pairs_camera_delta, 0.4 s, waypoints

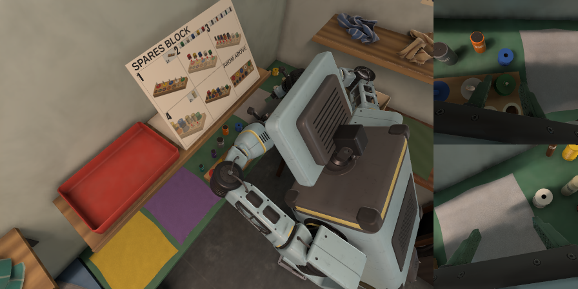R 300 -256 1197, -27 13 95, 77 -56 30, 94. L 159 -74 1089, -27 3 96, 84 -49 25, 49. Base. Camera 969, -6 -54 -84

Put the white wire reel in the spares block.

R: position x=+12 y=-18 z=+19 rotation rx=+0.3 ry=+0.3 rz=+1.4 grip=-11 | L: position x=-31 y=+40 z=-42 rotation rx=-0.6 ry=-1.2 rz=-2.7
